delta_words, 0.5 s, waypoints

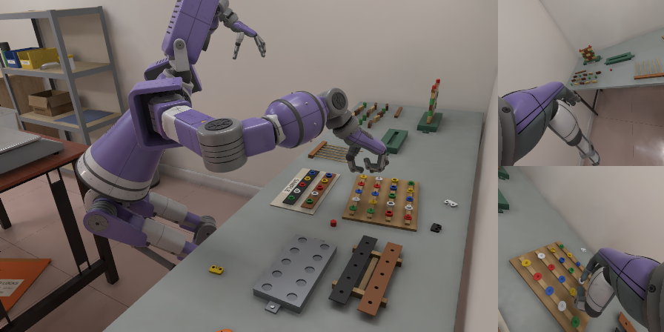R 279 448 850, 0 100 0, 99 0 -12, 5, tips 17 33 106, 18 62 107, 6 44 74, -10 40 66. L -15 232 1539, 0 100 0, -99 0 -13, 96, tips 15 12 123, 21 -106 124, 4 -106 125, -13 -107 122. Camera 541, -3 43 90, 100 6 0

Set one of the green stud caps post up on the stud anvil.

R left 38 down 54 near 49 tipaway 0 open 1t500500500i500500500m500500501r500499500 L right 0
